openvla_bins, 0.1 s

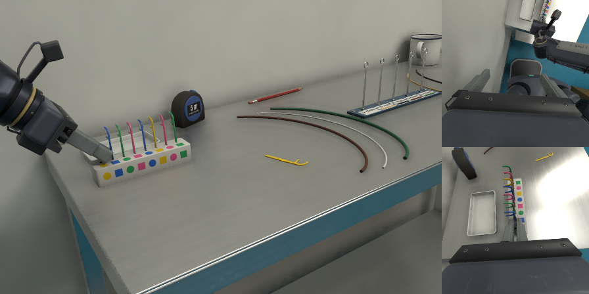R -184 9 640, 65 48 59, 51 30 -80, 5. L -466 -261 473, 19 86 48, 65 26 -72, 110. Camera 1089, -6 -92 -39

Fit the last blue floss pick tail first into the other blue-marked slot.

128 128 128 128 128 128 37 128 128 128 128 128 128 255
